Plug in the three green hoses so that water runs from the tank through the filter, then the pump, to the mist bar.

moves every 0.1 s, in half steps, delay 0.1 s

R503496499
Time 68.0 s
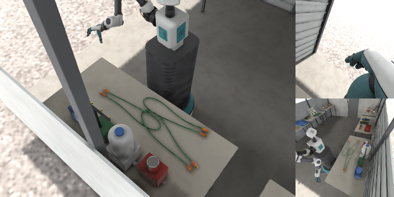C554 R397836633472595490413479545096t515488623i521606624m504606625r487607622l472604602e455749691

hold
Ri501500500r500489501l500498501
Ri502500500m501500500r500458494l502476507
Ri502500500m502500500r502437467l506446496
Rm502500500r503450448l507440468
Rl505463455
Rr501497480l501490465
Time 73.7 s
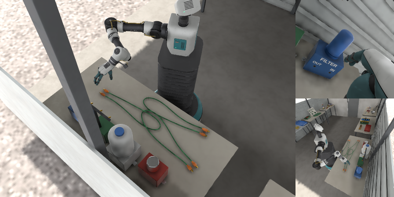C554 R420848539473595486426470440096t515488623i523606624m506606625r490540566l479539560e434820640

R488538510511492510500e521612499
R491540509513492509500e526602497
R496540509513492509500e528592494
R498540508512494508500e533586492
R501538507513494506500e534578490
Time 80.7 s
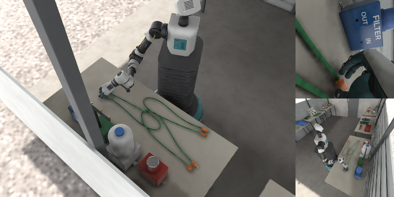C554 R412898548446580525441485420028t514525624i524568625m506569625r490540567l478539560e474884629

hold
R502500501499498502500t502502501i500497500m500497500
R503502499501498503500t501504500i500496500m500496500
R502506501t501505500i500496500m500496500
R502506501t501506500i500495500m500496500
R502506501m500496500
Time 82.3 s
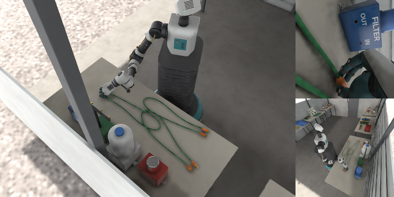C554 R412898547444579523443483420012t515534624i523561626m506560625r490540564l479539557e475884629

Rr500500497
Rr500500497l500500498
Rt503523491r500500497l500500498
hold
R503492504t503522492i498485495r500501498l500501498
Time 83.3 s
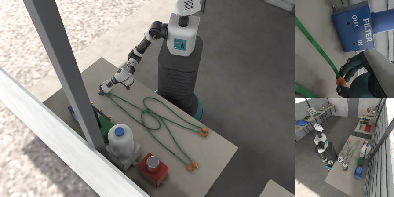C554 R412887548445580524442484420012t514533624i524560626m506560625r490541557l479541552e469881627

R502464501i498490496
R503482499
hold
R502496501
hold
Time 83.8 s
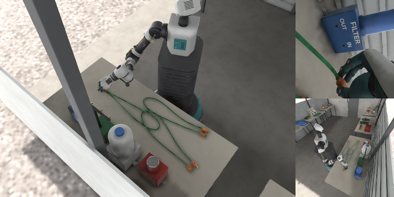C554 R412881548445580524442484420012t513532624i525558626m505559625r490543556l478542551e467879626

hold
hold
Rt503515495i498492497
B500500504
B501500518
B502500536
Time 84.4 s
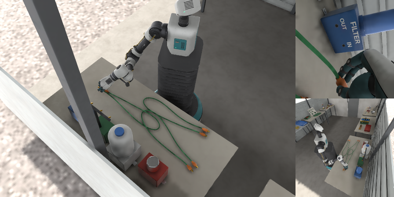C554 R414881545444580523444484419012t514533624i525559626m505559625r490543556l478542551e467879624

B502500548
B502500547
B502500536
B501500517
hold
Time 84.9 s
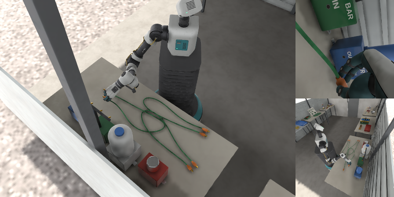C554 R425881524442580516455485412012t514533624i525559626m505559625r490543556l478542551e467879610

R503496504
hold
hold
hold
R516478490500490500500
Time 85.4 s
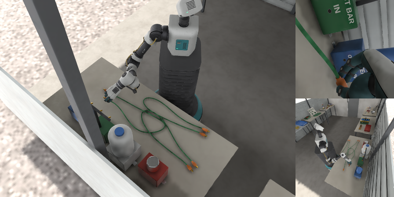C554 R425881525442580516455485412012t514533624i525559626m505559625r490543556l478542551e467879610

R534458476500476500500
R554438458500462500500
R570434443500454500500
R583442431499450497500i497490497
R590458426499448497500t503516495m501493497
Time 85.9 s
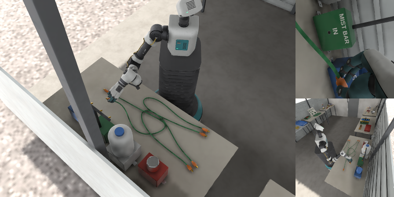C554 R436870515440580500480485403012t514533624i525559626m505559625r490543556l478542551e472881600

R594476421501446498500t503518494i497489496m500492496
R594486421500446500500t503520493i498487495m500491495
R592494421498448499500t503521492
R592496422498448499500
R592498421499448497500
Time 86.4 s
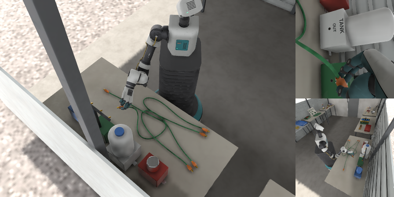C554 R459866494447580474524485404011t514533624i524559626m506559624r490543556l478542551e490883583

R591500420499448497500
R591510420499446497500
R586524424500448500500
R579546430500448500500
R565566436498450499500
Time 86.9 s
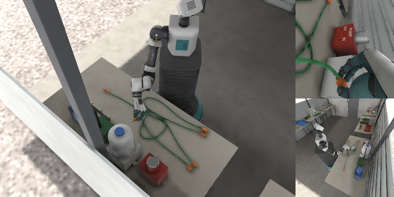C554 R482870473464581454564485425011t513533624i525559626m506560625r490543556l478542551e500879571

R540574442499454497500
R514568449499464497500t506520493m499489495
R493550459500478500500
R485532472
R488512488
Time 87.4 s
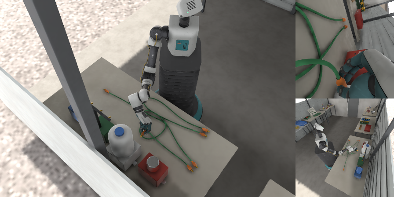C554 R488886459480581445584485448011t513533624i525558626m506560625r490543556l478542551e497875567

R495504497498500499500
R501498503t507517495i497489496m500491496
Rt507515495i497490496m500492496
Rt506514496i497491497
R495498497499502502500t506517494i497490496
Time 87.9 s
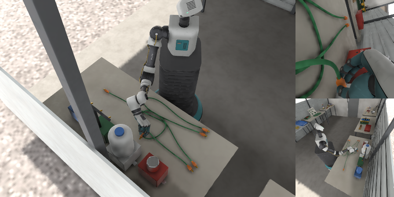C554 R487887458481581444584484448011t514533624i524559626m506559624r490543556l478542551e496875567

R483500494496506505500t505518494
R472500489492508507500t504514495m500497499
R469500487489508508500t501510497i500492498m500501502
R468498484490506506500t501506498i500493498m500502502
R470498483t501508497i499492497m500501501
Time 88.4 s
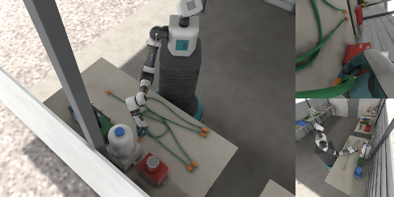C554 R481888455475577441582485445002t514539623i524558626m506553622r490543556l478542551e494874567

R478498482t503511497i498491497m500499500
R484496483t503514495i498490496m500497499
R489496486
R488494488i498489496
R490496488
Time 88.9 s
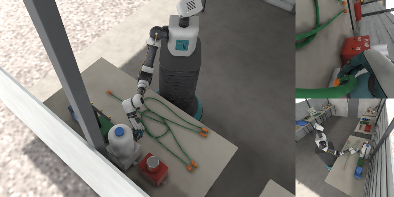C554 R476888450474576441582485445000t512540622i524557625m506551622r490543556l478542551e492871563

R487496489t504509497i498491497m500500501
R489496490t504512496i497490497m500499500
Rt505514495i497489496m500498499
Rt505517493i497487495m500496498
R500496500499502502500t505520492i497486495m500495498
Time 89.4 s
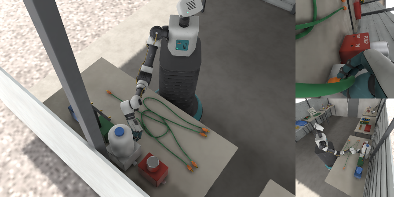C554 R473888448474576441582485445000t513540623i525557626m506550622r490543556l478542551e491868561

Rt505521491i496485495
Rm499495498
R503496504t505521491i495484494
R509492522t505522491
R516488546499502502500m500495498
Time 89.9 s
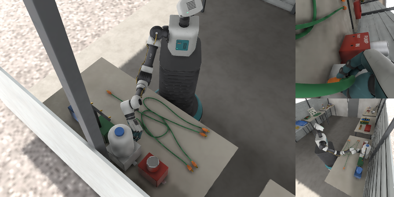C554 R474888449474576441582485444000t512540623i525556626m505549622r490543556l478542551e491870562

R514486567499514502500
R507486577500526500500
R493488577501536498500
R483490572501538498500
R471494568501540498500
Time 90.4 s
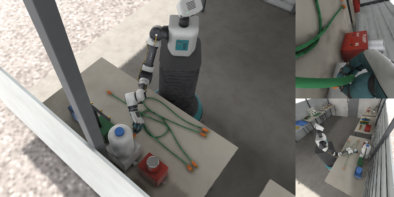C554 R473885465464577447570485430000t512541623i524557626m506550623r490543556l478542551e494882578

R466494566501542498500
R460494563500542500500
R459496560500540500500
R457498561500540500500
R455498560501540498500
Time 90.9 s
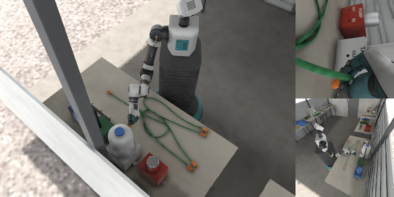C554 R463885482449577462542484411000t512541623i524557626m506550623r490543556l478542551e494887589

R456498558501542498500
R454498558501542498500
R452500557500540500500
R450500556502540501500
R450500556503540499500
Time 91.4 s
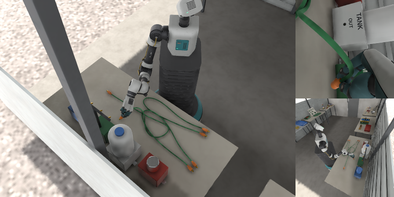C554 R451886497441578482508483402000t512541623i524557626m506550623r490543556l478542551e490889597

R450500556501540498500
R449500555501540498500
R449500553500540500500
R449500553500540500500t505519492
R449502555501540498500t506521490i496483493m499493496
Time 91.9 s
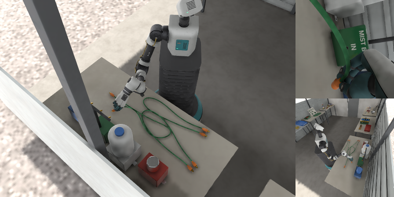C554 R436887513439579505471484406000t512542623i524557627m506550623r490543556l478542551e483887603

R449500555503530499500t505515494i497486495m500496498
R449500555502518501500t504508498i498489497m500499500
R459498547
R471500537500502500500
R487498518t503511496i497488496m500498499
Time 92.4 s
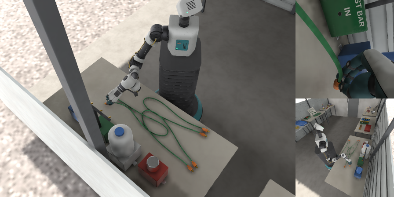C554 R425888525441579515457485411000t513541623i525555627m506550623r490543556l478542551e469881614

R496496507t502512495i498493497m500496498
Rt502514495i498493497m500494498
Rt503517493i497491496m500493497
R502498501t503519492i497490496m499492496
Rt503520490i497489495m499491495
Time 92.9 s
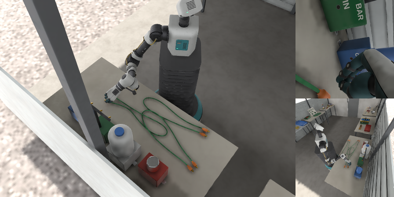C554 R424888526441580515457485411000t514544623i523549625m506551624r490543556l478542551e467880615

R505490503t503519491i497490495
R516472508500496500500t502507496i499498498m500499498r500499502l500499501
R529454514500492500500t501489501i501512501m501512501r500499504l500499503
R545446522498490499500t500480502i501515501m501518502r500498508l500499505
R551454527498490499500i501517501l501499504
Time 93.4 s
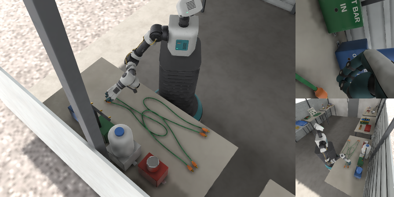C554 R429881528441580512461485409008t515536623i524558625m506561625r490541560l478540554e464878617

R544476524500492500500i500510500
R529494514500494500500t501496501m500502500r500500502l500500502
R515502505t501499500r500500502l500500502
hold
Rl500500502
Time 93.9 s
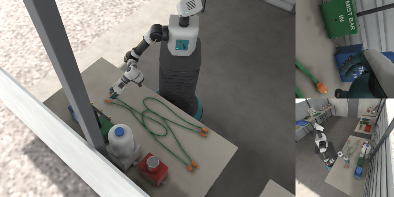C554 R435878532441580509465484408028t515525624i524568625m506568626r490540566l478540558e465878620

hold
hold
Rl501499501
hold
R503498499
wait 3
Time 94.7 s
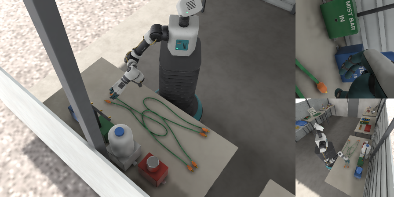C554 R435879531441580509465484408028t515525624i524568625m506568626r490540566l479539560e466878620

R491512500
R480528499
R469548500
R464556500500502500500
R465558503
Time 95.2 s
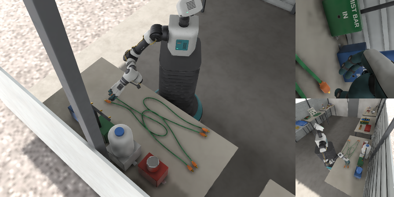C554 R429887531441580510464485408028t515525624i524568625m506568626r490540566l479539560e462875625

R471552504t500504500i500495500m500495500
R480542504
R489530504t500504500i500495500m500494500
R496518503t500504500i500495500m500494500
R500510500i500495500m500494500
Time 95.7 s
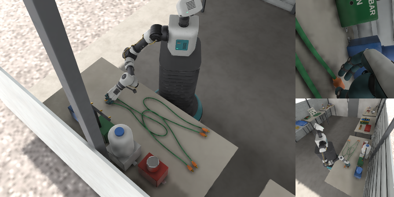C554 R424897532441580510464484408018t515530624i524563625m506562626r490540566l479539560e462875629

R502506501t500499500m500494500
R502506501t501505499i499497499m500498499l500500499
Rt502516495i498494497m500494496r500500497l500500498
Rt503525491i498489496m499490494l500500497
Rt503525491r500500497l501500497
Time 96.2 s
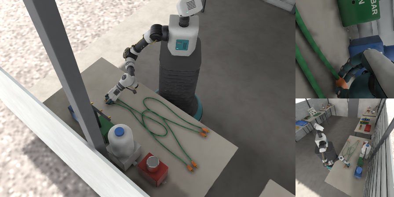C554 R424898532440580509464484408014t514531624i523560625m506559625r490540564l479539558e463875629

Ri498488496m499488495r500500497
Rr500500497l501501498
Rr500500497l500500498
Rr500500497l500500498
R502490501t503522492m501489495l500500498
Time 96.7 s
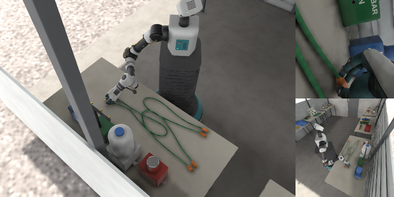C554 R424898532440580509464484408012t514532624i523560625m505559625r490540560l479539555e463875629

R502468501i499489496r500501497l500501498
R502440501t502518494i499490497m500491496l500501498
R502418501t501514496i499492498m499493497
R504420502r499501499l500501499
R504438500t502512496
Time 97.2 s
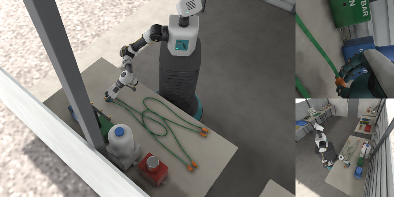C554 R424885532441580509464484408011t514533624i524560625m506558625r490541557l479541552e452865628

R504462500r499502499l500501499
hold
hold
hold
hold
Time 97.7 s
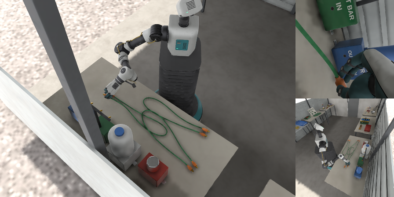C554 R424881532441580510464484408011t514533624i524560626m506558625r490543556l478542551e448860628

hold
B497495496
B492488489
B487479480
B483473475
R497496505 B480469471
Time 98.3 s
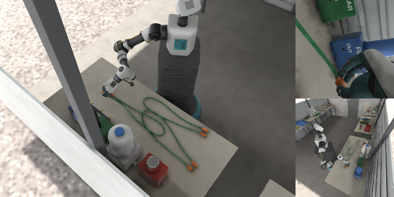C554 R416881542441580512460485410011t515533624i524560626m506558625r490543556l478542551e441860639

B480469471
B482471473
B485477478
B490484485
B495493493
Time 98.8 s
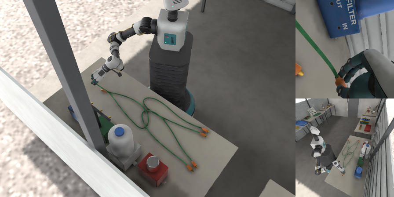C554 R395881568443580517452484414011t514533624i524560626m506558625r490543556l478542551e432860659

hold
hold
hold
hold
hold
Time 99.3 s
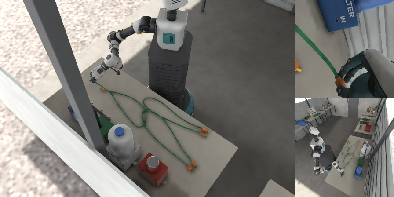C554 R394880569443580518451484414011t514533624i524560626m506558625r490543556l478542551e431860660

Rt503511496i499493497m500494497
hold
hold
hold
hold
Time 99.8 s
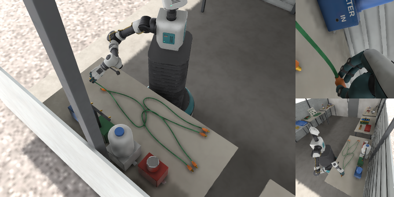C554 R394880569443580518451484414011t515533623i524559625m506558625r490543556l478542551e431860660

R487496480
R470494456
R450492429
R441490411t502514496i498493497m499494497
R440492408500494500500t502516495i498492497m499493497
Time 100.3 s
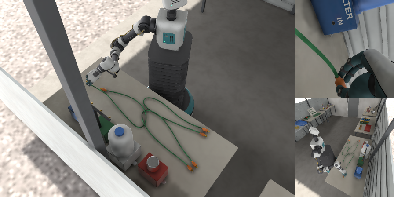C554 R383880555443580518451485414011t515533623i524560625m506558625r490543556l478542551e439873642

R448492419499484502500t503518494i498491497m499492496
R465492440499468502500i498490497
R480492459499456502500t503518494i498489496m500491496
R496494471497448501500
R511496474498446499500
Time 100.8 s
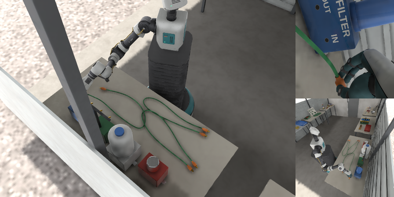C554 R376879541440580499481485403010t515534623i524560625m506558625r490543556l478542551e437870634

R523498480498446499500
R533498487500446500500
R539500497501446498500
R541498502501446498500
R541500507499446497500
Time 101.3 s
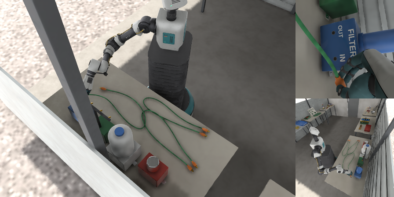C554 R384879537446580476522485403010t515534623i524560625m506558625r490543556l478542551e427858647

R541500507499446497500
R540502509501446498500
R541502507501446498500
R539502506501448498500
R539502506501446498500
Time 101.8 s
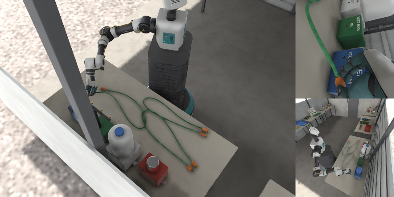C554 R394881537464581453565485425010t515534623i524560625m506558625r490543556l478542551e419841653

R538504503501446498500
R536506500501448498500
R530512493501454498500
R521516488501462498500t501518494
R507518481500476500500t501515495i499491497m500493497
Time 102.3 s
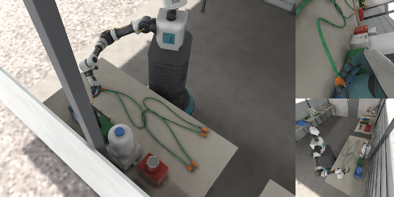C554 R401884536485581444587484453010t516534624i524560625m506558625r490543556l478542551e421849643

R494518481t500512497i499492498m500495498
R493510488
R497502496
hold
hold
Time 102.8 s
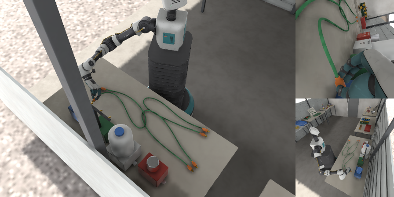C554 R400887533487581443589484457010t515534624i524560626m506558625r490543556l478542551e424853636

hold
hold
R503496504
hold
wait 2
R491496496500502500500
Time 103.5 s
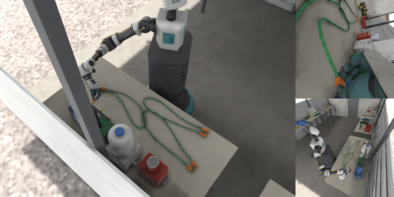C554 R400887533487581443589484457010t515534624i524560626m506558625r490543556l478542551e424853637

R476496490
R466498483500504500500
R464498482
R469496482499504502500
R473494482499502502500
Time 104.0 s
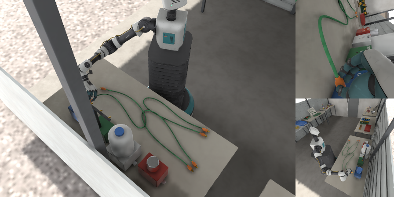C554 R392887529485581443588484455010t515534624i524560626m506558625r490543556l478542551e426854627

R482496482
R487496485
R491496487
R490494488
R488494488
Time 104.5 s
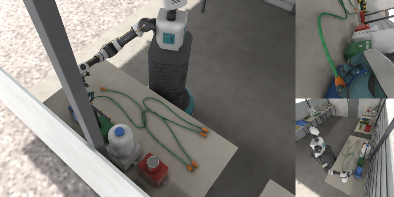C554 R388887525485581443588484455010t516534624i525560626m506558625r490543556l478542551e427853618

R486496488t501513495i498490496m500494497
R489498490t500515494i497488495m500492496
Rt501516494i497487495m499491496
Rt500515495i497486495
Ri497485495
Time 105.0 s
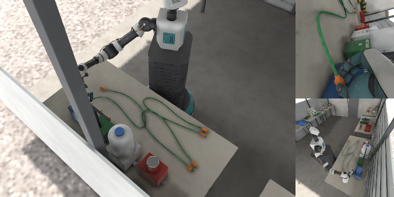C554 R387887524486581443588484455009t517536623i525562626m505559625r490543556l478542551e428851614

Rt499514495
R502496501500500500500
hold
hold
hold
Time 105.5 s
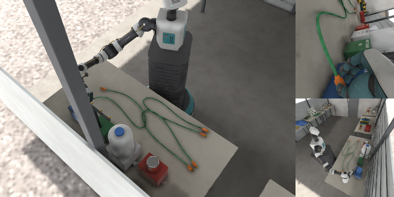C554 R387887524486581443588484455009t516535623i525561626m505558625r490543556l478542551e428851614

R504496502
hold
R502496501500500500500
hold
R504496502
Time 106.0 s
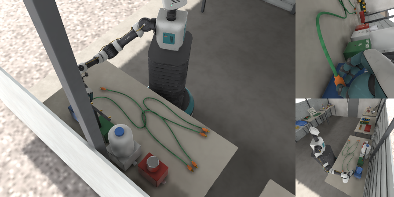C554 R387887524486581444588484455009t516535623i525561626m505558625r490543556l478542551e428852615

hold
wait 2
Rt499512496i497489496m500493497
R500496500499500502500t500505499i499496499m500497499
R497496496499502502500t500499500i500501500m500501500
R495496496t500497500i500503500m500503500
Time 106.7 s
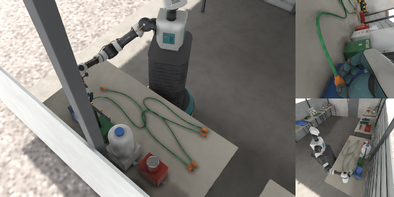C554 R387887524485581443588484455012t516534623i525563626m505559625r490543556l478542551e428852615

Rt500496500i500503500m500504500
Rt500497500
Rt500499500i500500499
Rt500501500
Ri499498499
R505496504
